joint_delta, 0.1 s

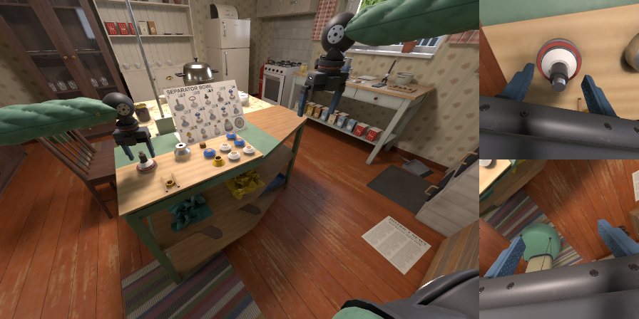R joints -15 126 23 119 123 -78 37, 602 -398 1054, 0 0 -100, 0 -100 0, 110. L joints 100 51 -100 107 -85 86 -125, 754 257 861, 0 0 -100, 0 -100 0, 72. Torso joints 488. Camera 140 -20 1262, 77 -18 -62, -23 -97 0

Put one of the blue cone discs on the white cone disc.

R500500500499500500500500 L528483509491527523507500
